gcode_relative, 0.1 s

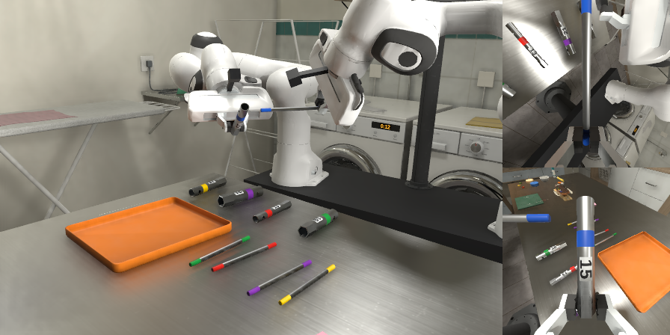R 558 -191 1031, 50 67 -54, 80 -60 0, 21. L 469 -20 1089, -23 -56 -80, -47 -65 60, 7. Camera 1345 492 1244, -75 -60 -29, -63 78 1

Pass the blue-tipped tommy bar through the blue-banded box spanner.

T1 G91 G1 X0.0 Y0.0 Z0.0 A0.0 B0.0 C0.0 S1.0
T2 G91 G1 X4.3 Y-3.2 Z-0.1 A0.0 B0.0 C0.0 S0.0
